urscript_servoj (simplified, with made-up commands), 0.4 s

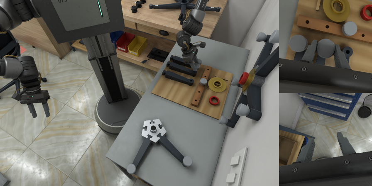R joints 101 30 -147 144 -70 -63 38, 412 -333 173, 55 -13 -82, -23 -97 0, 56. L joints 59 89 -113 128 -23 -60 -32, 294 558 91, 37 40 -84, 74 -68 0, 40. Torso joints 916. Camera 896 90 884, -54 9 -83, 25 97 -7
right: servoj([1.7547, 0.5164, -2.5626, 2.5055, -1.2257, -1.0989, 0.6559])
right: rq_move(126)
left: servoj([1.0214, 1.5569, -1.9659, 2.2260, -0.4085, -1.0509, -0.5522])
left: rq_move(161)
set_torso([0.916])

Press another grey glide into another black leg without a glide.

right: servoj([1.7548, 0.5155, -2.5632, 2.5057, -1.2258, -1.0992, 0.6573])
left: servoj([1.0024, 1.5474, -1.9783, 2.2097, -0.3507, -1.0504, -0.5875])
left: rq_move(189)
